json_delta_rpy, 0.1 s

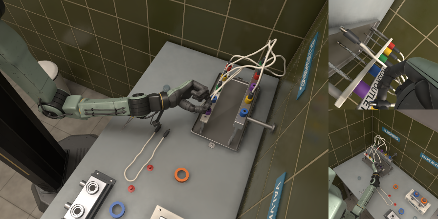R 730 -83 1031, 90 -43 -3, 43 90 -5, 0, tips 22 42 128, 33 67 130, 8 54 75, -14 52 67. Base. Camera 521 -584 1770, 4 55 -83, 100 -7 0

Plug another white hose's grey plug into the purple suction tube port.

{}
